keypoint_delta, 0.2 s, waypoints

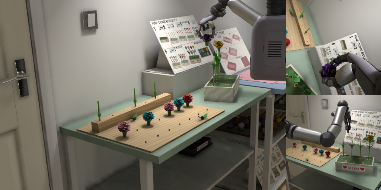R 305 234 1838, 8 99 14, -94 3 34, 42, tips 13 11 104, 20 65 105, 4 66 105, -8 36 47. Base. Camera 1311, -1 27 96, 100 5 0

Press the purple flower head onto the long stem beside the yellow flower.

R542498553486500508514499496t503536489i498482496m500483495r500499501 B500500500
